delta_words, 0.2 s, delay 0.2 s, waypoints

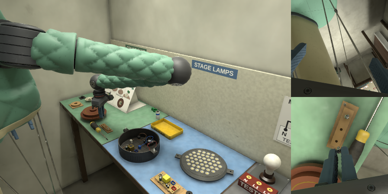R -273 594 1083, 0 100 0, -30 0 -95, 8. L -746 687 1053, 48 74 -47, 86 -50 9, 110. Base. Camera 679, -1 41 91, 100 2 0

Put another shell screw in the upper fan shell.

R left 43 up 69 away 45 ccw 1 close 1 L away 1 tipaway 0 B500500500
